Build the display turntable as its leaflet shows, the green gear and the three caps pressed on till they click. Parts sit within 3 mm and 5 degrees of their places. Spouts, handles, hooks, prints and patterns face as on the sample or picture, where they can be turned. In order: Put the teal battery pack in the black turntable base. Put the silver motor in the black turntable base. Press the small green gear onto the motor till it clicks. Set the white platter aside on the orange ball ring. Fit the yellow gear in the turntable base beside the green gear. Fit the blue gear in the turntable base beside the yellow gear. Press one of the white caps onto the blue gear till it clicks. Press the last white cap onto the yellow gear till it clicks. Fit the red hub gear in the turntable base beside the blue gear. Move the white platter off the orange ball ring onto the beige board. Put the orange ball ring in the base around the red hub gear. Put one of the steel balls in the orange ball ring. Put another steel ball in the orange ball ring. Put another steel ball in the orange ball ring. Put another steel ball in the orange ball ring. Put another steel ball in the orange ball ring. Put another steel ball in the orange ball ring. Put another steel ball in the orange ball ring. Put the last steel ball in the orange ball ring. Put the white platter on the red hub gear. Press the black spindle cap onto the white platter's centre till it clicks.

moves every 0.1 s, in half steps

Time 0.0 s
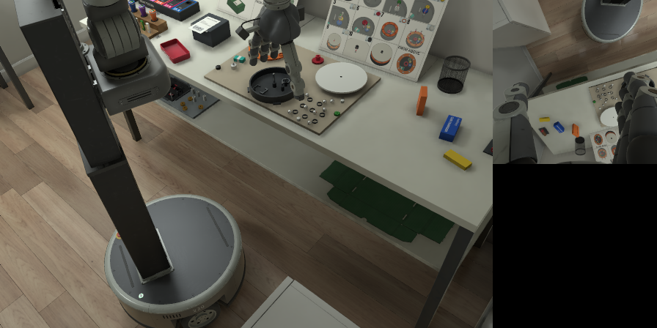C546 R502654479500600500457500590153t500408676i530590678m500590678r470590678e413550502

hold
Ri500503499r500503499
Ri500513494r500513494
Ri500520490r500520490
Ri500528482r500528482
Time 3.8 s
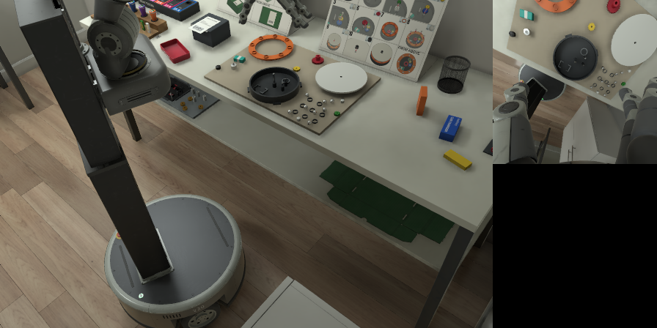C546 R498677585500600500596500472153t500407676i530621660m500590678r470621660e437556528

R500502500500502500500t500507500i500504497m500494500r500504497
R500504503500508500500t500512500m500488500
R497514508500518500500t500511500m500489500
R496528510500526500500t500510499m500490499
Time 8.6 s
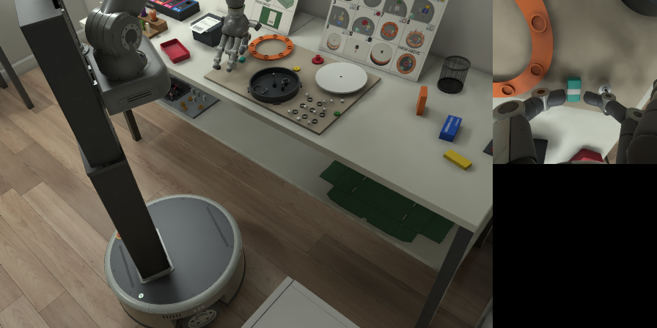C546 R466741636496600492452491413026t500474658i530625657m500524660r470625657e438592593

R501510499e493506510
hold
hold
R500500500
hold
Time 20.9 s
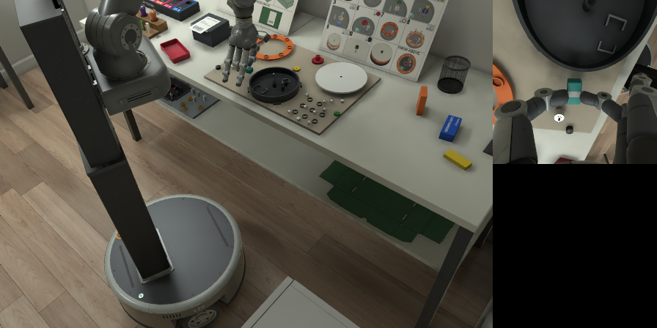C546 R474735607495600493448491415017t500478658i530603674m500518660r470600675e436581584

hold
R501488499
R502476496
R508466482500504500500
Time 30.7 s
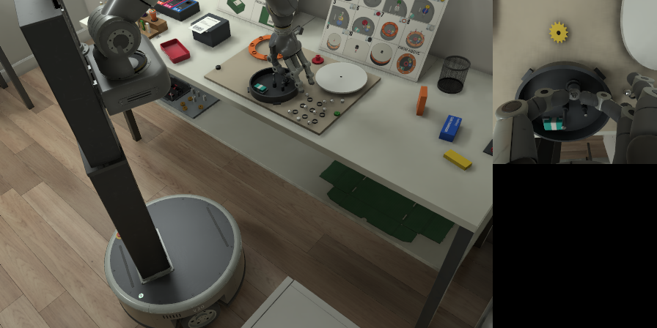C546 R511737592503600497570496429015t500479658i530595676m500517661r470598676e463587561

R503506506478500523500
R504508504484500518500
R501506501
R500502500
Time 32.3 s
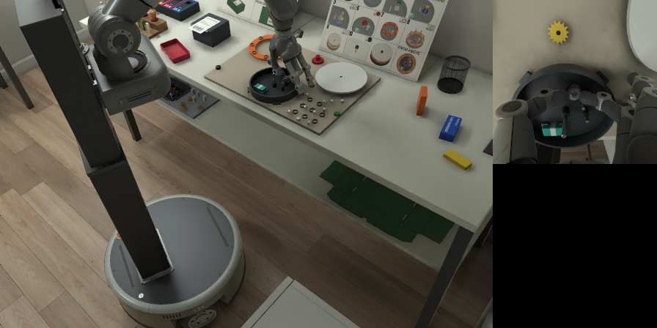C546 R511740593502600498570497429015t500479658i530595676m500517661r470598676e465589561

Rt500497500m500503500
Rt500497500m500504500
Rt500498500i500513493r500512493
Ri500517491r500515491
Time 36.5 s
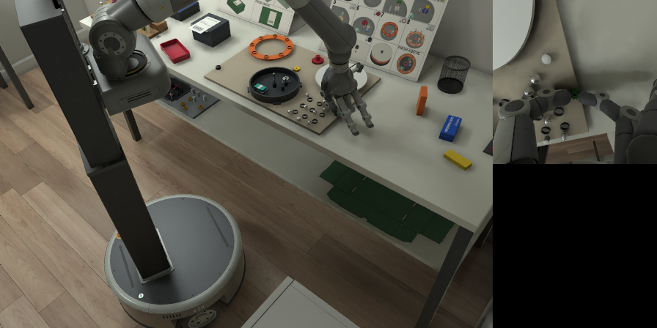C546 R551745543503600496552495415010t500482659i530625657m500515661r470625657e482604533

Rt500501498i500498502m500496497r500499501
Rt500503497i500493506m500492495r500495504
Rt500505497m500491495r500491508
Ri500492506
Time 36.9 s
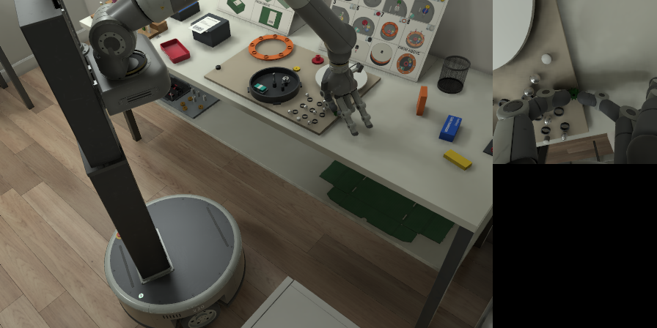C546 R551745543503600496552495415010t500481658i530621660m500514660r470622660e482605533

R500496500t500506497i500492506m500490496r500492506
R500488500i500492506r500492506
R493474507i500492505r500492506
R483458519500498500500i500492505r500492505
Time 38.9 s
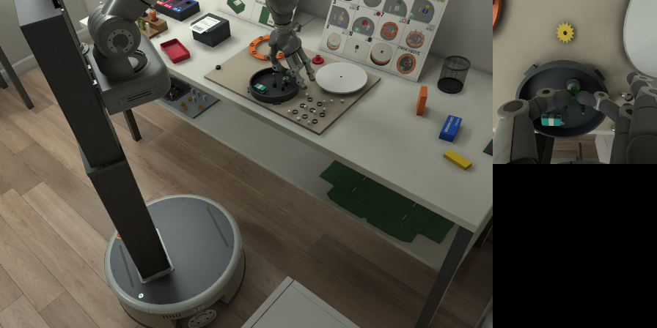C546 R511735593503600497576496435009t500481658i530595677m500514660r470602674e463586560

R501502499
R501506499
R501508499
R500508500
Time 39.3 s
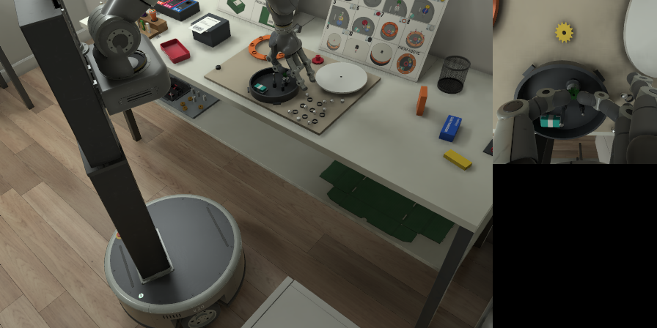C546 R511736592503600498576496435009t500481658i530595677m500514660r470602674e463586560

R500510500
R500512500
R499510499
hold
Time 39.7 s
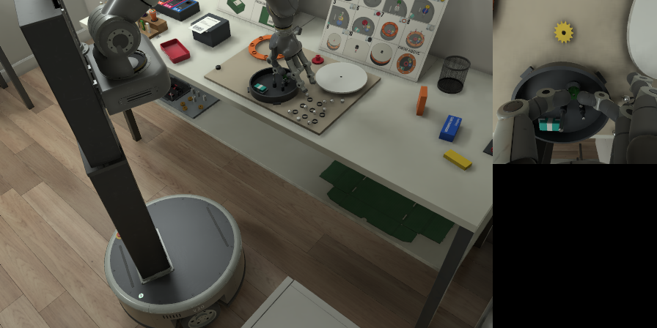C546 R511738593502600497576496435009t500481658i530595677m500514660r470602674e464588561

hold
R500502500
Rt500508496i500501499m500488494r500507496
R500506500t500513493i500503498m500481489r500508495
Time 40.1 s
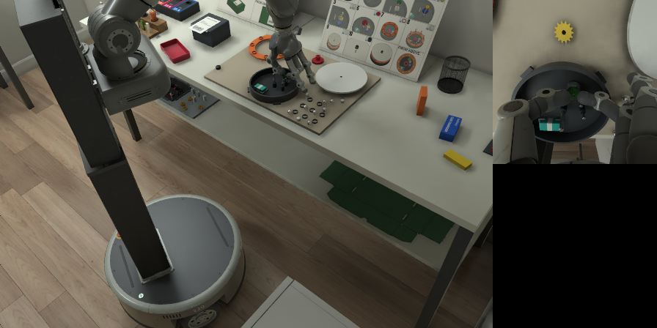C546 R511738592503600498576496435009t500481658i530595677m500514660r470602674e464588561

R500512500t500515491i500502499m500477486
R500520500t500516491i500501500r500504497
R499526499i500499501m500476486e511516497
R500528497500500500500t500515492i500498501m500475485r500501499
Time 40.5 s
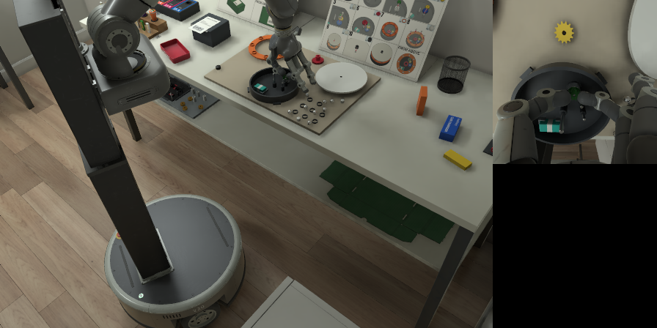C546 R511739593503600498576496435010t500482657i530597676m500515659r470605672e465588560

R500532497
R500532497
hold
R499520499
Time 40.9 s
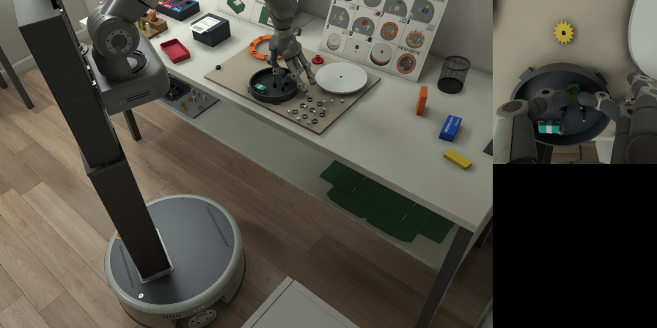C546 R511739593503600498576496435010t500481656i530595676m500514658r470603673e465589560

R499510499
R499500499
R499490499
R499490499
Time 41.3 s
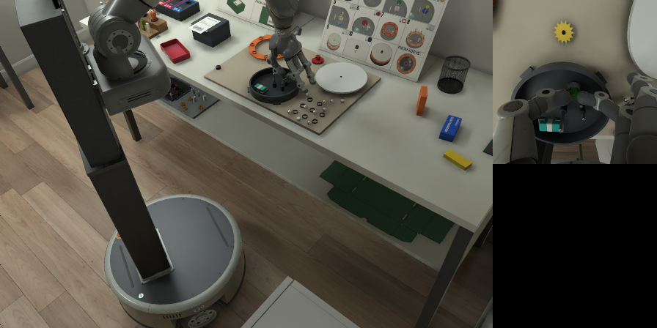C546 R511738592503600498576497435009t500481658i530595676m500514660r470603673e464588560

hold
hold
hold
R500504500
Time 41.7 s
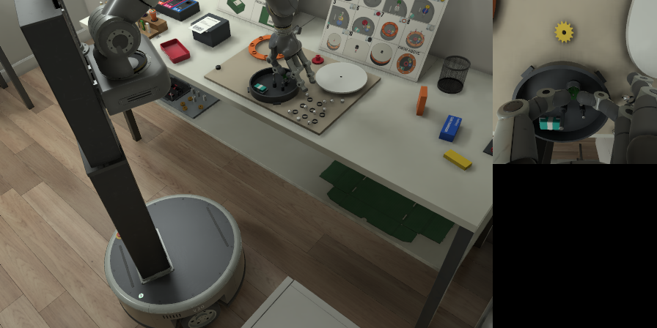C546 R511737592503600498576496435009t500481659i530595676m500513660r470603673e464587560

R500506500
hold
R501502499
hold
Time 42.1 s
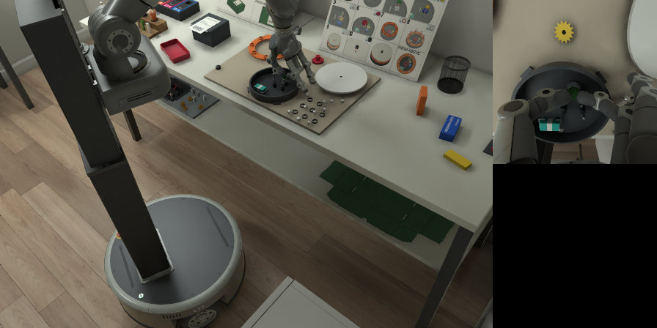C546 R511738592503600498576496435009t500481659i530595676m500513660r470603673e464588560

R500500500
Rt500512492m500481488r500503498
Rt500504498m500493497r500501499
Rt500499500m500501500r500501500
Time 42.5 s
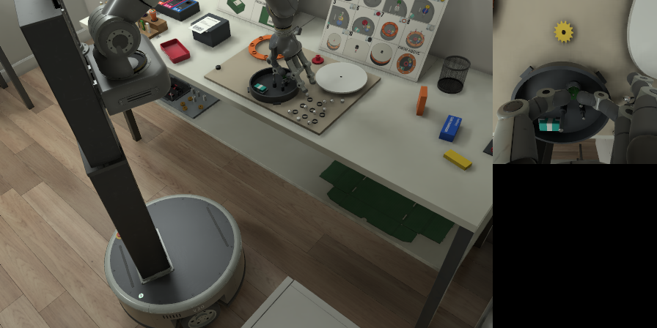C546 R511738592503600498576496435009t500481659i530595676m500513661r470602674e464588560

Rt500498500m500502500
Rt500496500m500504500
Rt500496500i500502499m500505500r500503498
Rt500498500i500515492r500511492
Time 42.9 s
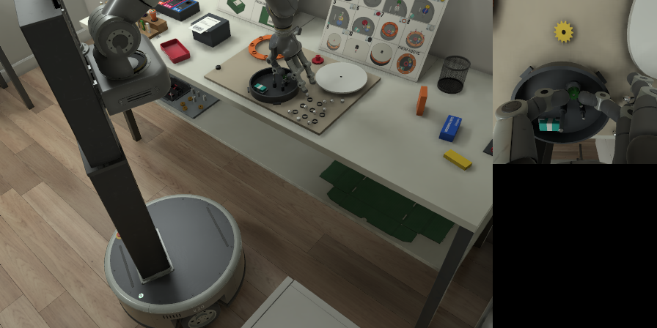C546 R511738592503600498576496435015t500478659i530595676m500516661r470604673e464588560

Rt500500499i500517491r500513491
Ri500516490r500513491
Rt500501500i500515490r500512490
Ri500512490r500508493
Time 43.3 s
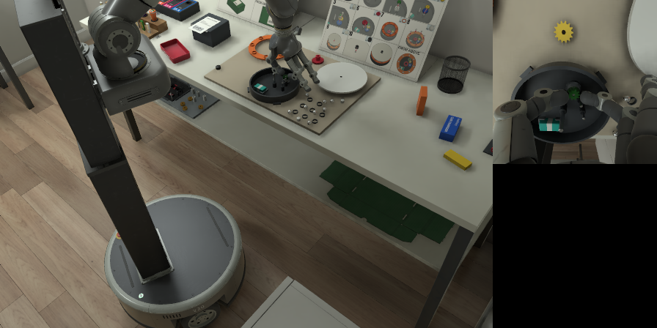C546 R511738592503600498576496435018t500478658i530612667m500518661r470617663e464588560

Rt500501500i500510492
Ri500506495r500503497
Rr500503497
R500492500
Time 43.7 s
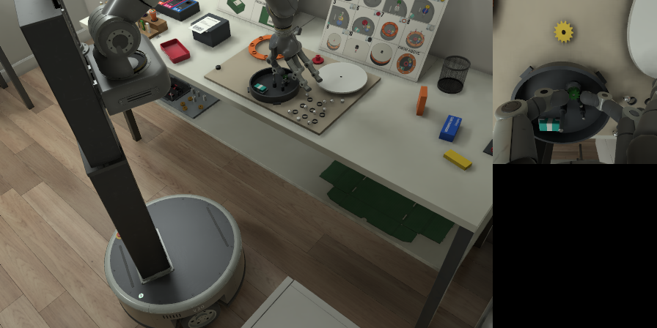C546 R511738592503600498576496435017t500479658i530624657m500518661r470618663e464588560

R504482499r500503497
R517468498
R534460498
R560466496501500501500
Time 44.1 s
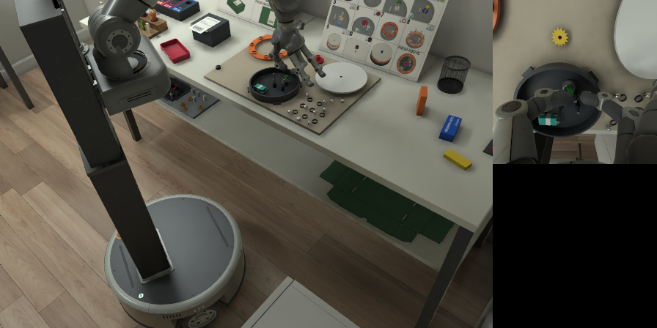C546 R515732592503600498576496435017t500479658i530624657m500518661r470616665e463585558

R582478494r500506495
R599490491501500501500
R609498493501500501500
R612502493501500501500r500505496
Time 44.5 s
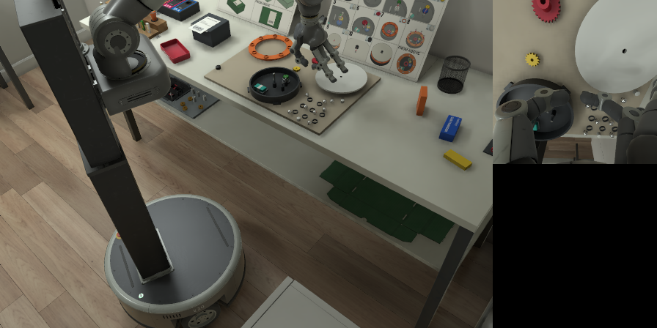C546 R535729591501600499576498435017t500479658i530624657m500518661r470618663e471594554

R609502493501500501500r500505496
R595506493503500500500r500505496
R578508495r500504496
R554508496501500499500r500503497
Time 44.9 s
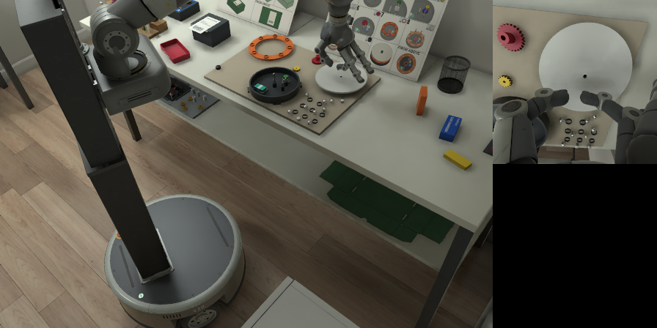C546 R556730589500600500576500435017t500479658i530624657m500519661r470623659e480611553

R533506499
R516504499
hold
hold
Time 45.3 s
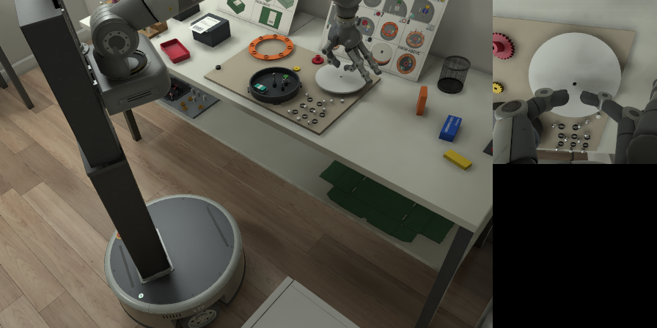C546 R561731589500600500576500435017t500479658i530624657m500519661r470624657e481616553

hold
Rt500496503m500504502
Rt500474513i500499501m500526512r500499501
Rt500437514i500496502m500564514r500496502
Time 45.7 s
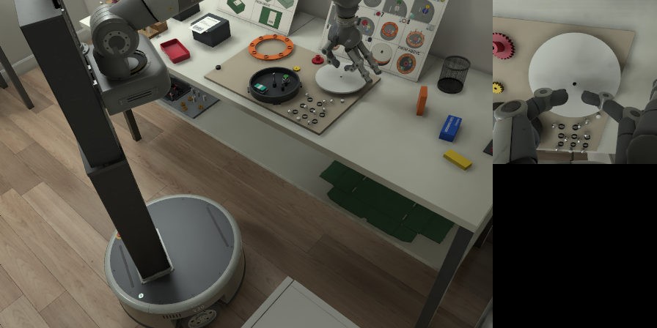C546 R561731589500600500576500435020t500477659i530624657m500520662r470625657e481615553

Rt500415500i500498501m500582503r500497502
Rt500423486i500498500m500572489r500497501
Ri500498500m500543484r500498500
Ri500497501m500521489r500498501
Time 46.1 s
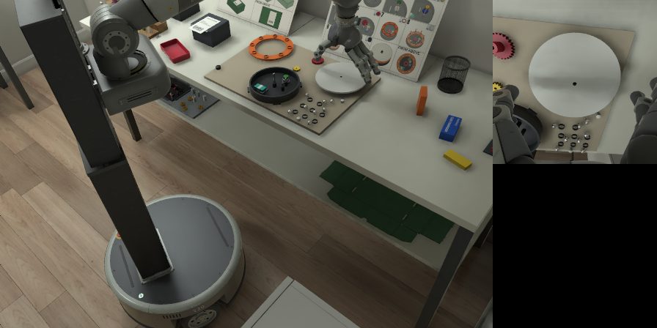C546 R561731589500600500576500435153t500390662i530620659m500610665r470620660e481615553

hold
Rt500496497
R500504500t500505504i500494503m500494502r500494503
R499514501t500504504
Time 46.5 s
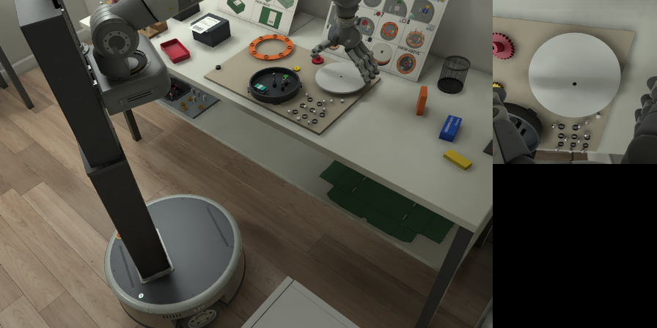C546 R561731589500600500576500435153t500381657i530616661m500618661r470618661e481616553

R499524501i500495503m500495502
R500530500t500500501i500499500m500500501r500501499
R500532500t500503502i500497502m500498501r500498501
R500528500t500502502i500499500m500498501
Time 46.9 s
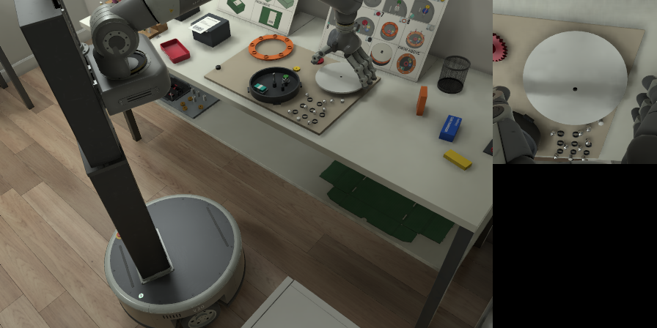C546 R561738589500600500576500435153t500385660i530612664m500613663r470614662e482620554

R500520500t500505503i500498501
R500514500t500501501i500501500
Ri500501500
hold
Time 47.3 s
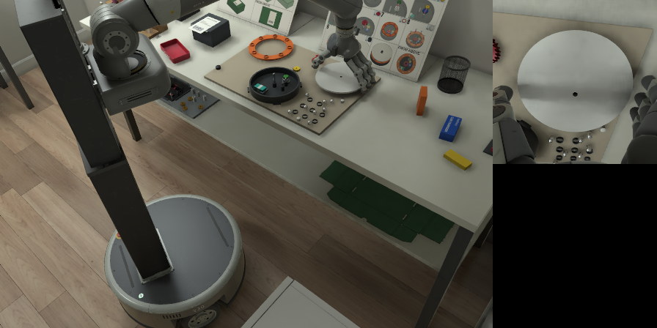C546 R561741589500600500576500435153t500387662i530611664m500611664r470612664e483622554

R500500500
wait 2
Rt500508506i500493505m500492506r500492506
Rt500512509i500489508m500489509r500488509
Ri500487509m500489508r500488509
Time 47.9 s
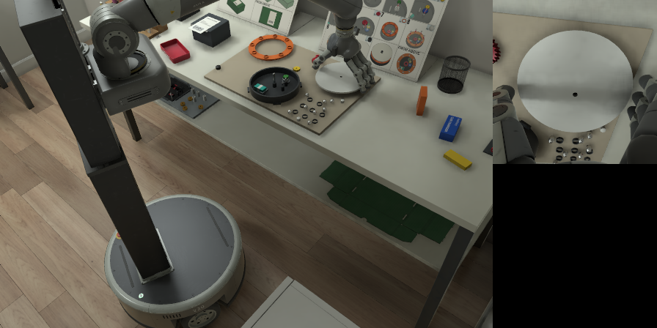C546 R561741589500600500576500435153t500391665i530607668m500606668r470606668e483622554

Rt500511508i500488508m500488508r500488508
Rt500511507i500489507m500499501r500489507
Rt500502501i500502499m500498501r500500499
Rt500505501i500502498m500496501r500501498
